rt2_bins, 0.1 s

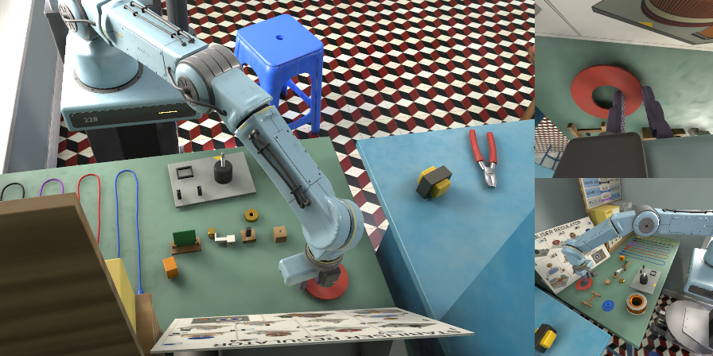R 663 378 21, 0 -1 -100, 18 -98 1, 23. Base. Camera 1067 154 875, -61 16 -78, 20 98 5

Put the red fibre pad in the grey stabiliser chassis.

0 125 126 141 128 128 128 255 128 128 128
